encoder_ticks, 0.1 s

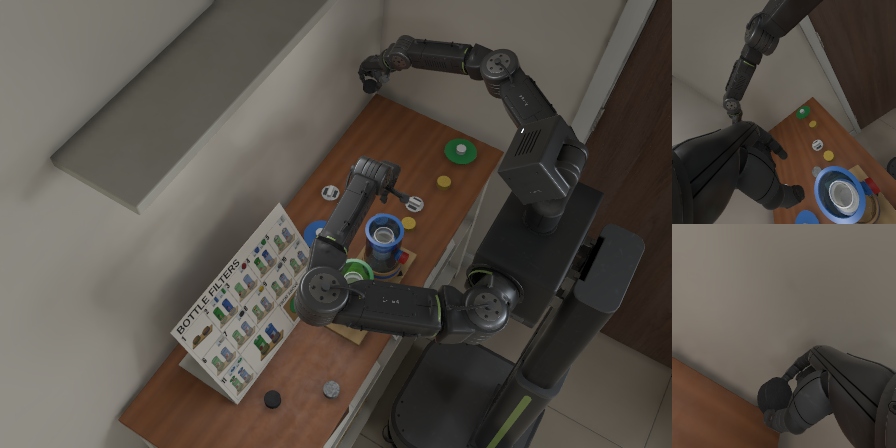R joints 89 47 -114 50 97 -34 14, 679 -441 204, 0 0 -100, 99 -13 0, 24, tips 13 14 104, 12 63 105, 5 38 53, -9 35 47, -18 34 43. L joints 103 35 -91 119 101 -53 2, 395 -24 373, 0 1 -100, -13 99 1, 23, tips 13 -14 105, 13 -64 105, 5 -36 63, -8 -34 56, -18 -33 50. Torso joints 827. Base. Camera 21 826 1704, 28 -45 -85, -85 -53 0
3058,2580,755,2619,3146,1658,2212,24,13,14,104,12,63,105,5,38,53,-9,35,47,-18,34,43,3215,2442,1007,3399,3194,1442,2067,23,13,-14,105,13,-64,105,5,-36,63,-8,-34,56,-18,-33,50,827,0,0,2048

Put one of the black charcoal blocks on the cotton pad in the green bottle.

3052,2576,753,2612,3152,1664,2207,9,13,27,102,14,51,103,5,38,53,-9,35,47,-18,34,43,3210,2441,1002,3400,3187,1447,2068,23,13,-14,105,13,-65,105,5,-37,62,-8,-34,56,-18,-33,50,839,0,0,2048
